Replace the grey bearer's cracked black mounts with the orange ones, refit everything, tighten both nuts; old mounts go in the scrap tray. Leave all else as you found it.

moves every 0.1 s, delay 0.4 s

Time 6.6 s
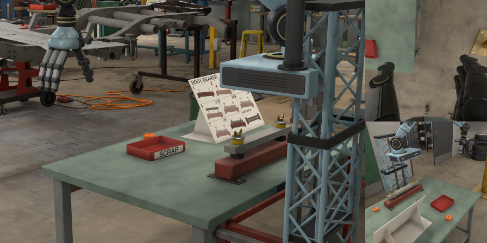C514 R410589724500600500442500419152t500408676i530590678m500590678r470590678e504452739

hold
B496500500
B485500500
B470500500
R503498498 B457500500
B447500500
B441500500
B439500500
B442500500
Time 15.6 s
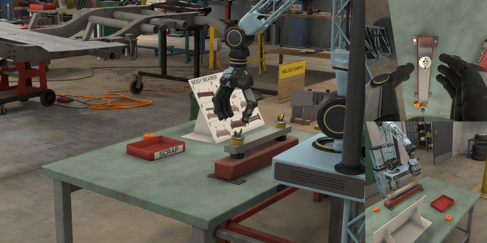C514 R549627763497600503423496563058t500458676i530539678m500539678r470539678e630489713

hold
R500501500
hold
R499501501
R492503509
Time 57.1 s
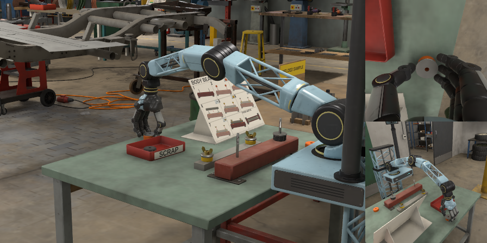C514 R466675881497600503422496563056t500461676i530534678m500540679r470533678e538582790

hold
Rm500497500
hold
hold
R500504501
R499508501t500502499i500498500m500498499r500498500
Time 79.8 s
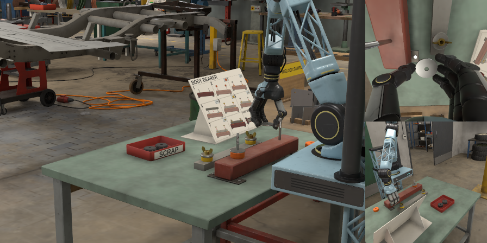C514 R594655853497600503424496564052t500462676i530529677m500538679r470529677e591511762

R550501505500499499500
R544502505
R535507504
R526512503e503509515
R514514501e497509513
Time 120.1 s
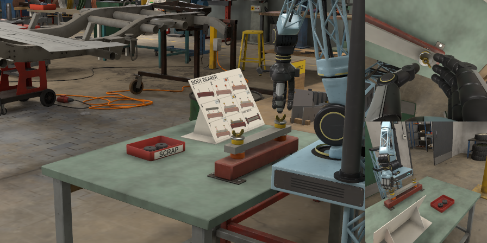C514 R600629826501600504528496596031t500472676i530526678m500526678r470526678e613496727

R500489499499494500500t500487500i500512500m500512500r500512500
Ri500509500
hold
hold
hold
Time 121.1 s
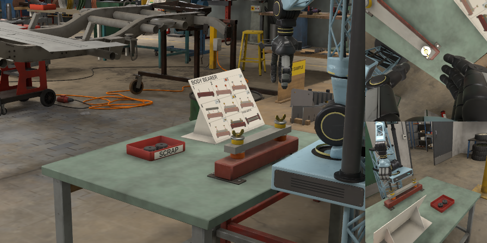C514 R600606824500600504504496600079t500448676i530550678m500550678r470550678e631494718

hold
hold
hold
hold
hold
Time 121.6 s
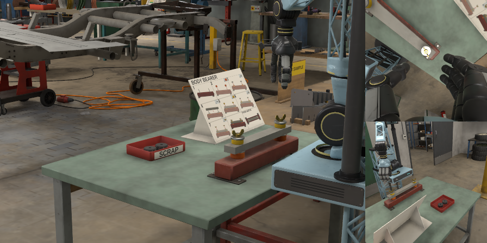C514 R600606824500600504504496600079t500448676i530550678m500550678r470550678e631494718

done
